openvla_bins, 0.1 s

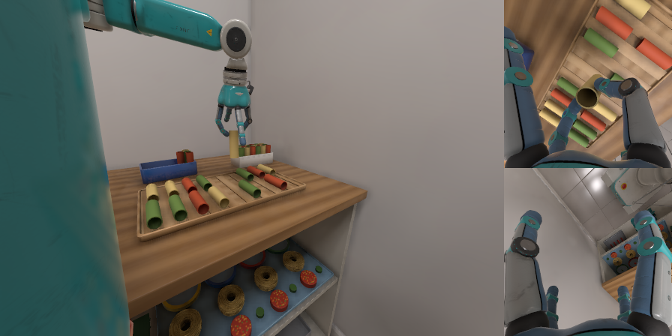R 400 -126 -32, 0 96 30, -64 -23 74, 126, tips 0 -73 123, 72 0 123, 0 72 123, -72 0 123. L -54 -104 489, -9 84 54, 94 -11 33, 24, tips 0 19 123, 93 0 112, 0 -18 123, -95 0 110. Base. Head 50 17. Camera 218, 0 -96 -30

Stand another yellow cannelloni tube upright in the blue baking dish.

128 128 128 128 128 128 255 128 128 128 128 128 128 128 128 128 128 128 128 108 125 137 127 140 133 45 128 128 128 128 128 128 128 128 128 128 128 128 128 128 128 128 128
